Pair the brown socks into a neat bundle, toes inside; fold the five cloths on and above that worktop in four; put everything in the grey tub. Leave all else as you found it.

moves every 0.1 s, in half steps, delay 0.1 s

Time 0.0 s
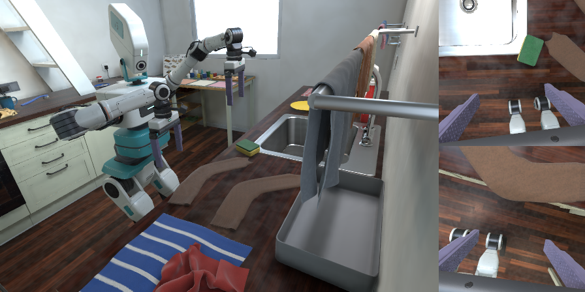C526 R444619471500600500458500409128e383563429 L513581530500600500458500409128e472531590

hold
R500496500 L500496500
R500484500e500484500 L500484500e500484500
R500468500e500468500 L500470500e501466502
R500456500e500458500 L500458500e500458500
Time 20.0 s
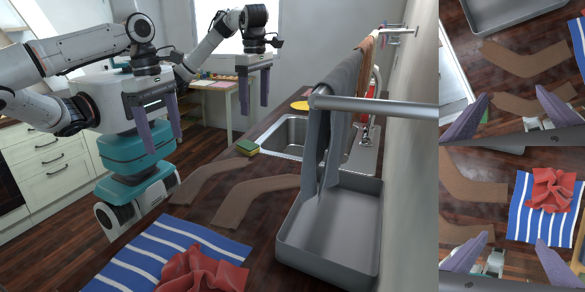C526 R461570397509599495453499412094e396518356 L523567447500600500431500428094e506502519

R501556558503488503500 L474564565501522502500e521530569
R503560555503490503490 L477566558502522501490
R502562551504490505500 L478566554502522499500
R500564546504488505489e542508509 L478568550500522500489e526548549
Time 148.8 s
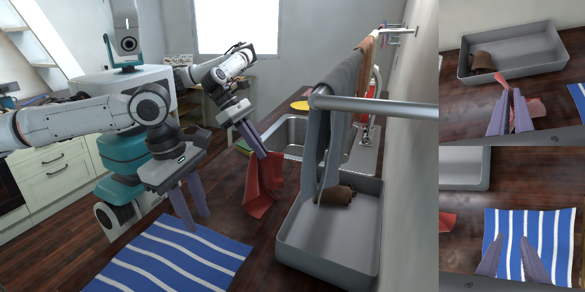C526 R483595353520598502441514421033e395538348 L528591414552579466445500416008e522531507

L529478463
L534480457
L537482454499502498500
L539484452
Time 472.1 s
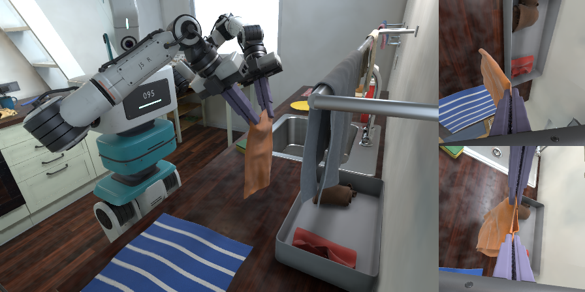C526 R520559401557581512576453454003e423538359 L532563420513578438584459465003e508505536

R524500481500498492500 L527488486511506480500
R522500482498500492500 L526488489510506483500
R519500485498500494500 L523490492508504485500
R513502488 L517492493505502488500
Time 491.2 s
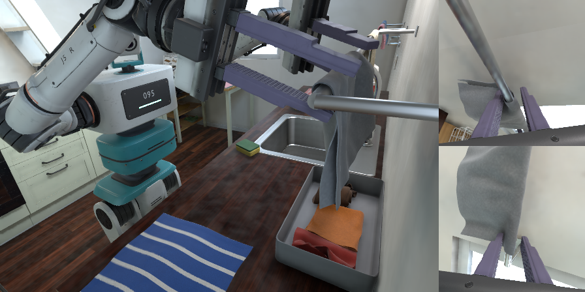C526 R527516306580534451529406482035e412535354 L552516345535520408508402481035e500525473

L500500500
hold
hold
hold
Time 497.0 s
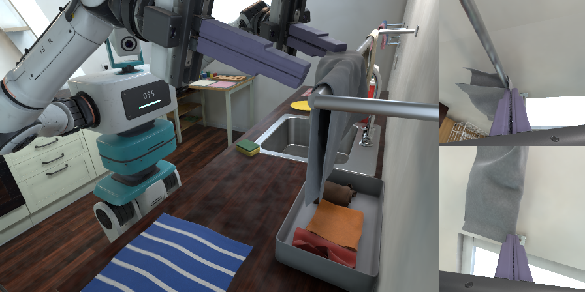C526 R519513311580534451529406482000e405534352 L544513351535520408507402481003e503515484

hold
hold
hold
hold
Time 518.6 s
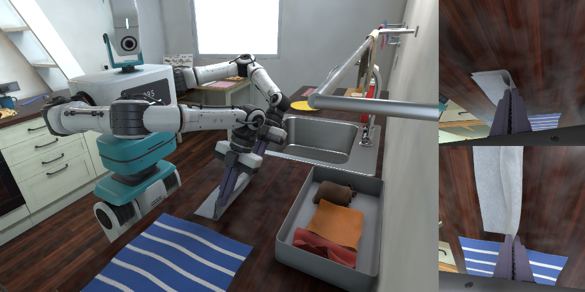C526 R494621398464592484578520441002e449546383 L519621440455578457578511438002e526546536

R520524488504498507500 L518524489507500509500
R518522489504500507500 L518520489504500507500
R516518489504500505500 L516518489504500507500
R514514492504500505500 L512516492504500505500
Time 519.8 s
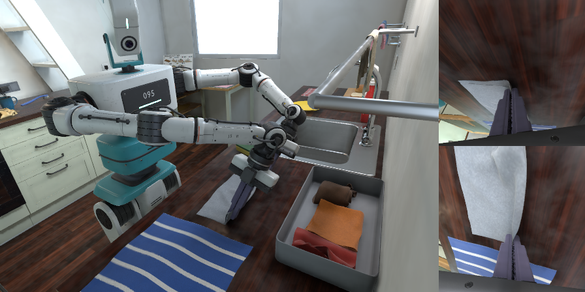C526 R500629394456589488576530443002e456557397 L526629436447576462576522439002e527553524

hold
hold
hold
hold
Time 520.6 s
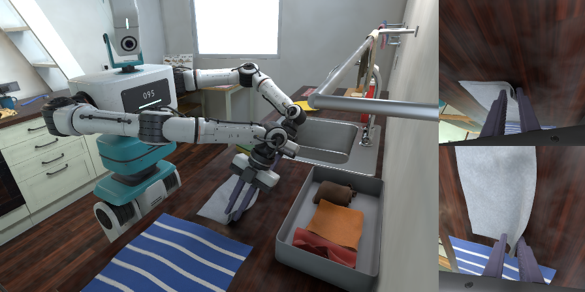C526 R501628394455589488576531443020e457557398 L526628436447576462576522439019e527553524

R509476493499500496500 L509476493499500496500e499480496
R511474493 L511472493
R511474493498500499500 L511474493498500499500
R507484496 L507484496
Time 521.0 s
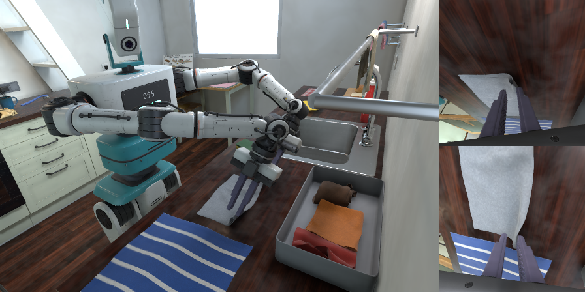C526 R503623393457590488577529443020e457555398 L528623434448577462576521439019e527550523

hold
hold
L499500498
hold
R502496499499500498500 L502496499499500498500
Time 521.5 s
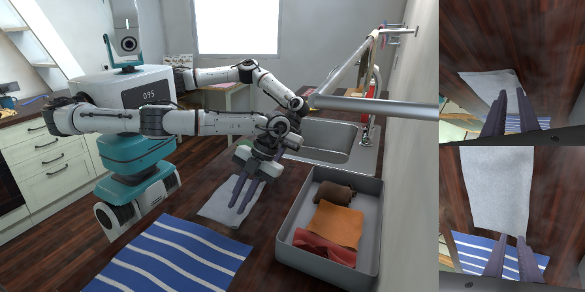C526 R503621392457589487577528443020e457554400 L529622434449576461576520439019e527549523

R503490497 L503490497
R497486490500504494500 L500488494503498495500
R489484484503506489503e473460433 L495488491506498490503
R479478477504510484500e455454411 L490484486510498485500
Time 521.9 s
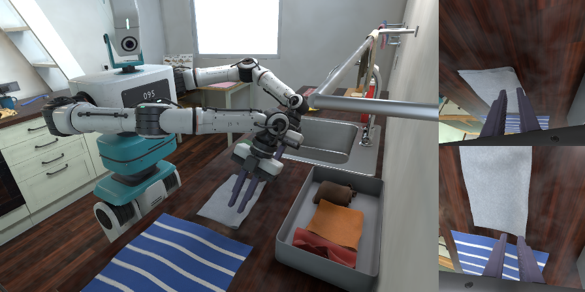C526 R503619391460591488577526441020e456552397 L529620433451578461577519440019e527547523

R472472474505512482504e443458406 L487482483514498482505
R471468471506514478500 L486480481513496480500
R469468469508516475506 L484480480515496479500
R467470472508516475500 L485480477517496479500
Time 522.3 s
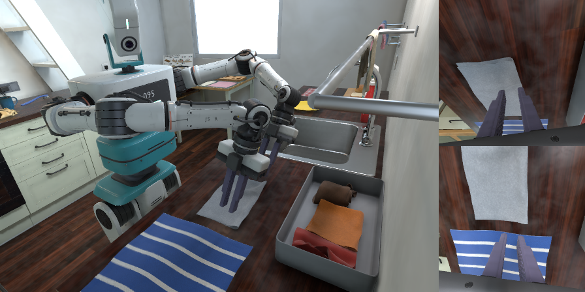C526 R497613385474596494574516435020e444542376 L526616429464588468581513443024e525539519

R468472476508514477508 L485480477516498477504
R470478481508514477500 L485484477516498477500
R472480489506514476508 L485488477514496477500
R476486496506516476500 L485492477514496477500
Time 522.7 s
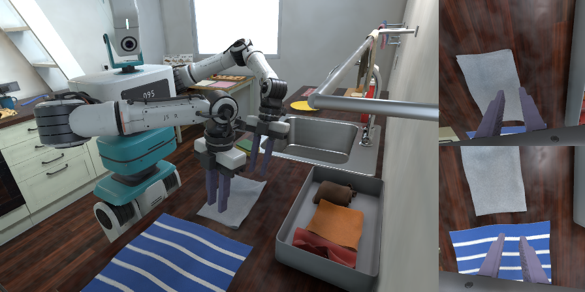C526 R491607380493600502568506427030e425538360 L523612424480596480584506446028e521528510

R480492501508516477500 L485494477515498479500e465462441
R481498507512512476500 L485498475513498486500
R483498513514508475503 L482500472507498494503
R482500517514506477500e430514478 L482502472503500497500
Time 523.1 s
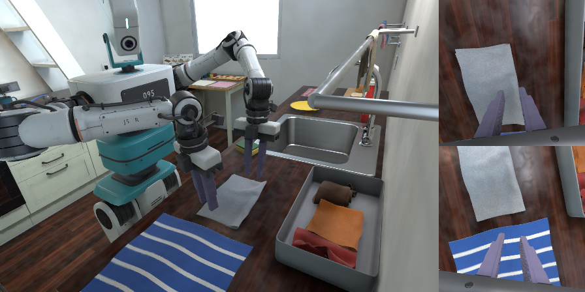C526 R486606380513599508561499421033e408539351 L519611419493599490585500448028e514521498

R482500517516508477500 L480500472
R480500516516508475500 L479500470503500497500
R480500516516506475500 L481502470503500497500
R480500518516506475500 L481504470503500497500
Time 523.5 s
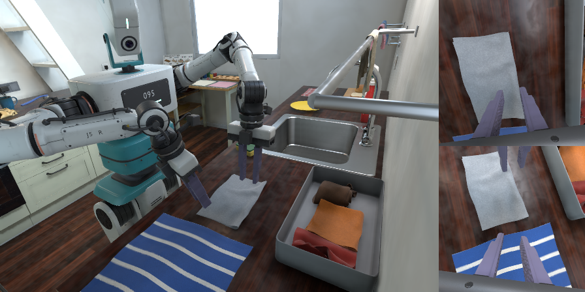C526 R482606384532593518556497417033e392543347 L515611412495600492585500448031e511521490

R481502520516508475503 L482504472504500499500
R479504520514508475500 L481504470504500499500
R478506518514508477505 L481506468503500497500
R478508518516506477500 L481508470503500497500
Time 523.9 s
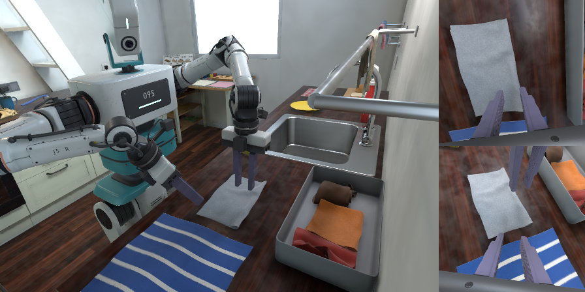C526 R477606388551582526550496413038e374549346 L511612405496600495585501448031e507524482

R477510521516506475500 L481508470503500497500
R475512523516508475500 L481510470
R477512523514508475500 L481512470501500498503
R479514520513506478500 L484514471503500497500
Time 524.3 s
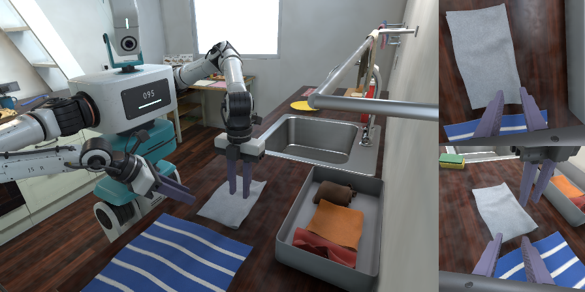C526 R472608393566568531544498410038e357555350 L507614399498600498585500448031e502527474

R481516520513506480503 L486512473503500497500e481530470
R484514517510504483500 L490512478e490528480
R487510514507502488500 L491508484502500499500e489522484
R494506508505502495500 L496504493e496514493
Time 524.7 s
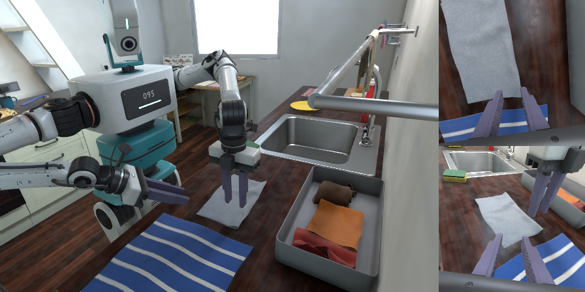C526 R468611397577555534541499409038e346557355 L504617393500600500586500448034e498533467

R499504502502502499503 Le499504498
R500500500500500500503 L502500499
R500500500
L500500500
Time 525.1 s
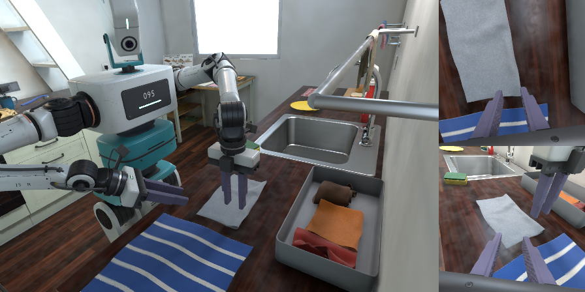C526 R467612398578553534540500408041e345557356 L504617393500600500585501448034e497535466

hold
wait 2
L499502498500506500500
L501506496500514500500
L500508494500520500500
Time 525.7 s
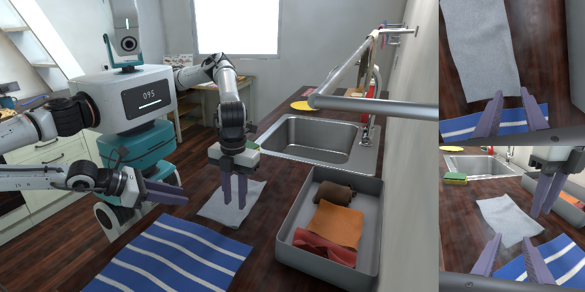C526 R467612398578553534540500408041e345557356 L504617393500600500585500448034e497535466

L500508492500524500500
L500512492500528500500
L500512492500530500503
L499512490500530500500
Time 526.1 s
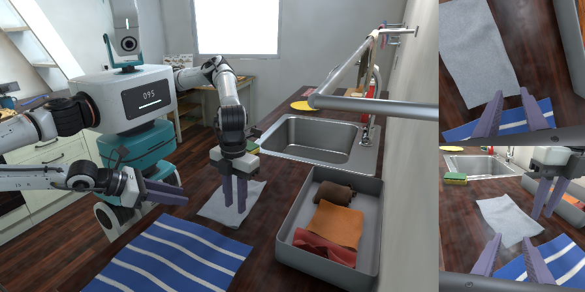C526 R467612398578553534540500408041e345557356 L504619391500600500573501432034e497538464

L499512490500530500500
L499512490500532500500
L500512492498530501500
L499508496498518501500e506514500
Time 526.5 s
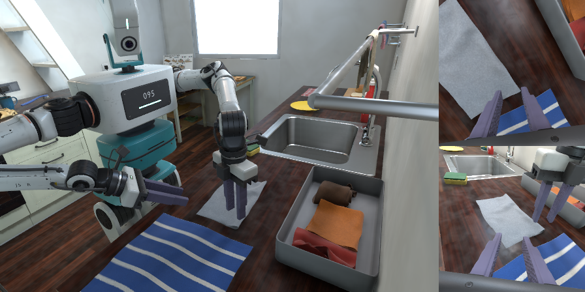C526 R467612397578553534540500408041e345557356 L504622389500600501558501418037e495542462

Le509520502
L500500500e511524503
Le514532505
Le509528502
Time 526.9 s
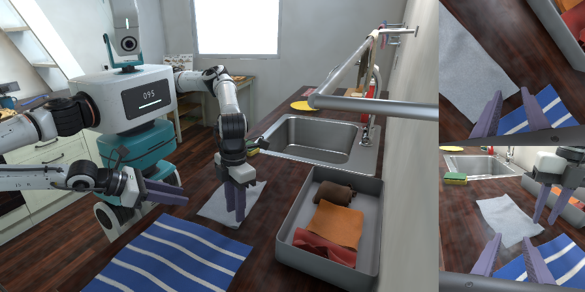C526 R467612398578553534540500408041e345557356 L503623388499600500548500412037e497546462

L502502499500502500500e504524499
L500506494500516500500e495518495
L500510494499524498500
L499506496e496514495
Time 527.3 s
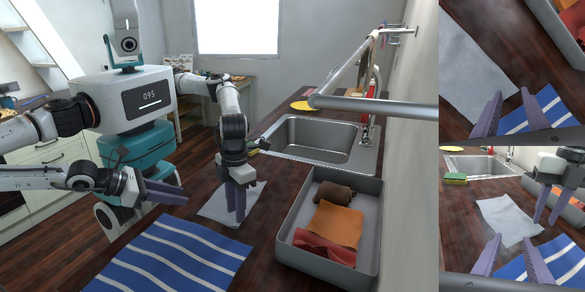C526 R467612398578553534540500408041e345558356 L504623388499600500544500410037e497551462

Re500496500 L499500498500504500500e497518497
Re506488498 L499500498500502500503e499518498
L499504498500510500500
L501510496500518500500
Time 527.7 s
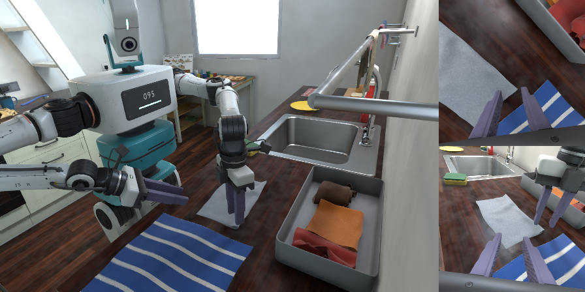C526 R467612398578553534540500408041e345557356 L504624387500600500537500407037e497554462

L500508494500520500500
L498508494500516500503
L499516496500508500500
L500526500
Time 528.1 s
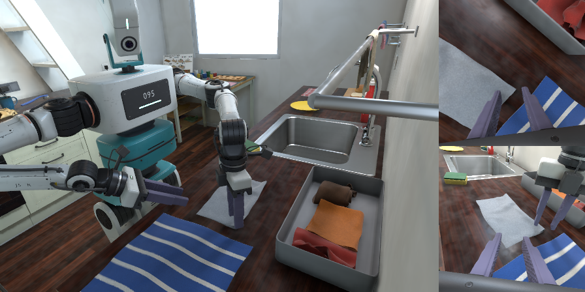C526 R467612398578553534540500408041e345557356 L504626386500600500525500403040e495556461

L500528500
L502522499
L500516500
L500512500
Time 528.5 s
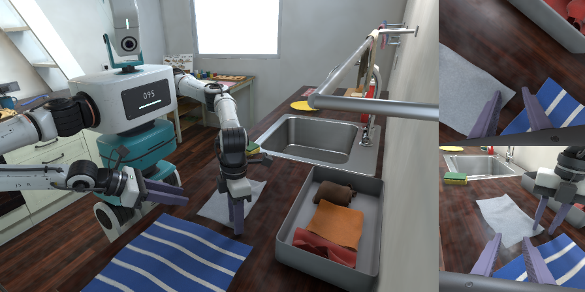C526 R467612398578553534540500408041e345557356 L504631386500600500524500403040e494559460

hold
L500504500500500500495
hold
L499504502500500500490
L499504504
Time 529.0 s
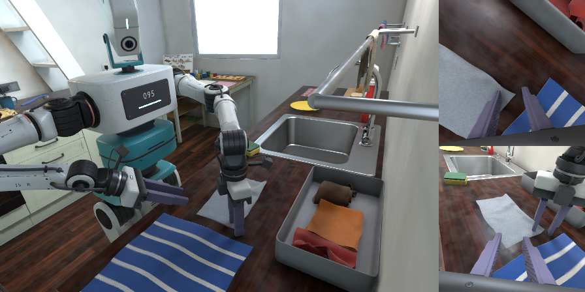C526 R467612398578553534540500408041e345557356 L504632386500600500524500403040e494559460

L499504504500500500490
L499504504
L500504506500500500495
L500504506
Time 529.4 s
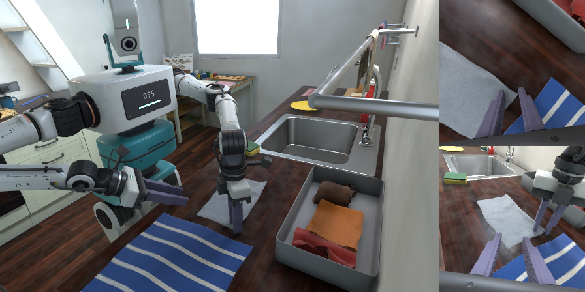C526 R467612398578553534540500408041e345557356 L503632387500600500524500403027e496559461

L499504504500500500495
L499504504
L499504504500500500496
L500504506
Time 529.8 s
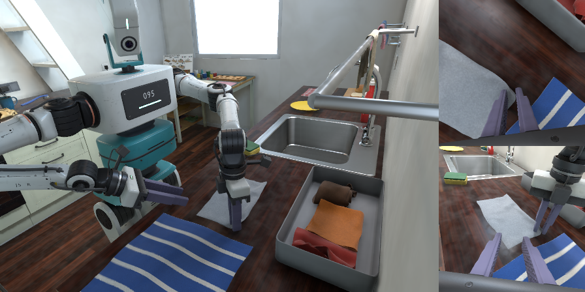C526 R467612398578553534540500408041e345557356 L503632388500600500524500403017e497559462

L500504506500500500494
L500504506500500500494
L500504506500500500495
hold
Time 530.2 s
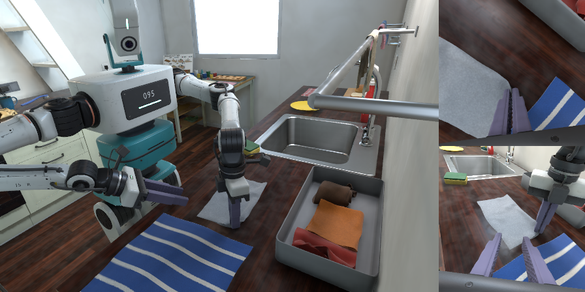C526 R467612398578553534540500408041e345557356 L503632389500600500524500403004e499559464

hold
hold
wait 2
L501498504
L499490504
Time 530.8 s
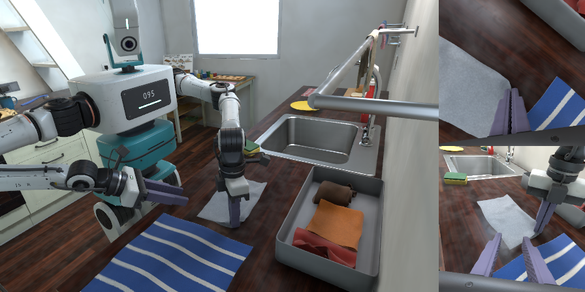C526 R467612398578553534540500408041e345557356 L503632389500600500524500403002e500559464

L499480504
L498472507
L499468511
L499464513
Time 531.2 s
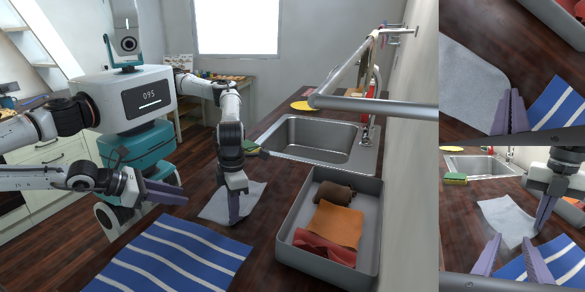C526 R467612398578553534540500408041e345557356 L502628391500600500524500403002e501556466

L496464516
L495468518
L495470520
L495470520
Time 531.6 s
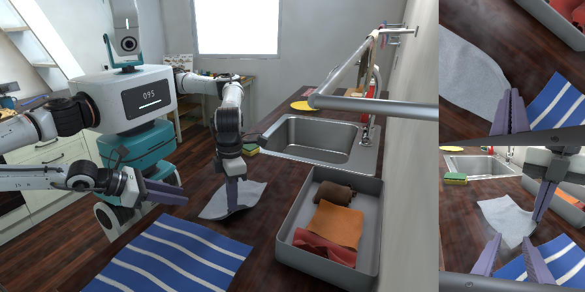C526 R467612398578553534540500408041e345557356 L502620394500600500524500403002e505552469

L494470522
L495472526
L495476528
L493478527
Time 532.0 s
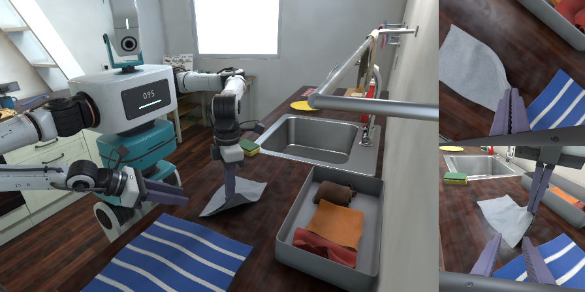C526 R467612398578553534540500408041e345557356 L500614400500600499524499403002e509548474

L491480529
L494482531
L494486531
L493488527
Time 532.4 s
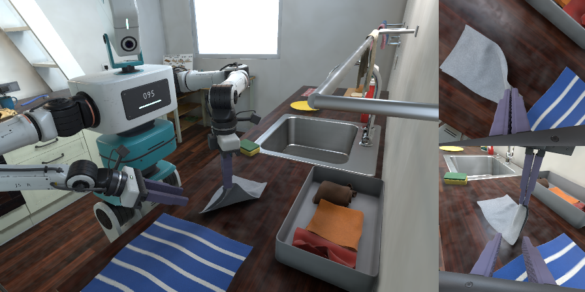C526 R467612398578553534540500408041e345557356 L499609406500600499523499403002e513546479

L494492522
L497494518
L498498509
L499500502
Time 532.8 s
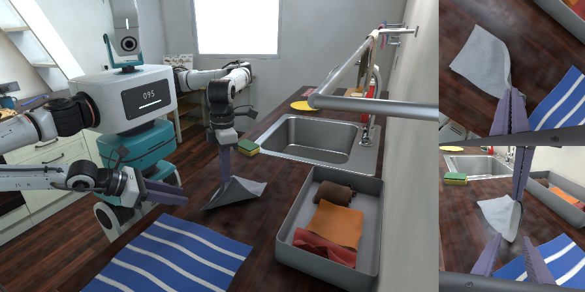C526 R467612398578553534540500408041e345557356 L498608411500600500524500403002e515545484

hold
hold
hold
R508502498500498500500
R516504498499496498500
